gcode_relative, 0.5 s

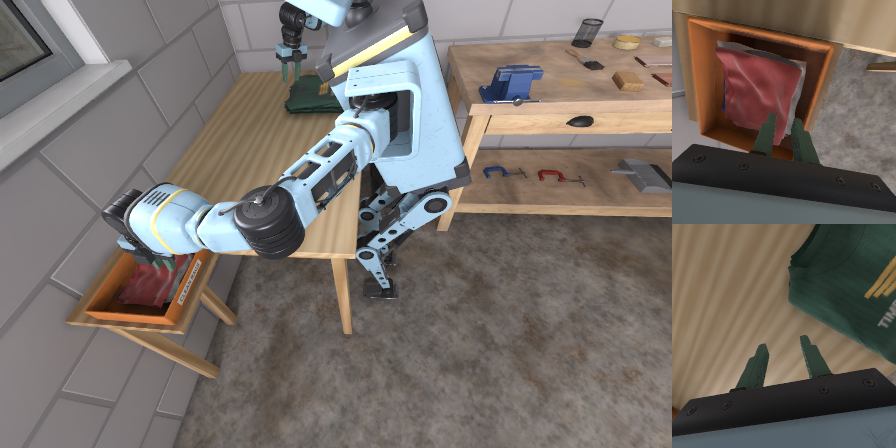R 407 -317 996, 23 0 -97, -69 -70 -17, 44. L 578 508 899, 24 0 -97, -97 1 -24, 23. Base. Camera 55 823 1481, 13 -62 -77, -99 -11 -8

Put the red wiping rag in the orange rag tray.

T2 G91 G1 X-8.1 Y0.4 Z20.8 A0.2 B0.4 C0.0 S26.1
